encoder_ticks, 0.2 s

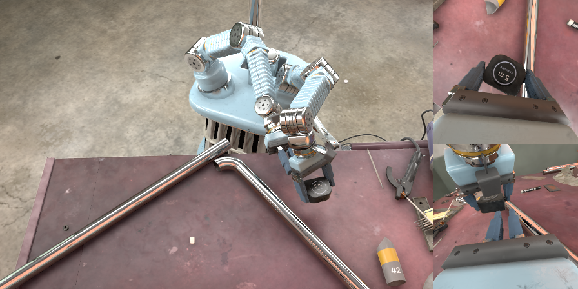R joints -79 63 -51 71 152 9 57, 577 364 109, 76 64 -12, 64 -77 0, 17. L joints 17 30 32 49 116 -88 56, 621 452 113, 29 46 -84, 85 -53 0, 85. Torso joints 251. Camera 1308 509 1202, -53 -29 -80, -42 91 -5
1146,2761,1464,2853,3775,2154,2696,17,2240,2391,2407,2611,3363,1050,2689,85,251

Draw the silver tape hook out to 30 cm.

1144,2761,1462,2856,3776,2156,2696,17,2240,2390,2407,2611,3363,1050,2689,82,251
